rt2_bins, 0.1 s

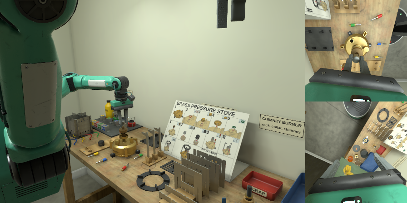R 402 -532 602, 0 0 -100, 65 76 0, 110. L 520 199 178, 0 0 -100, -100 3 0, 22. Base. Camera 36 -802 548, 55 80 -23, 82 -57 -4

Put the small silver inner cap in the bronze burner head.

0 128 128 128 128 128 128 0 127 128 126 130 127 128 223 128 128 128
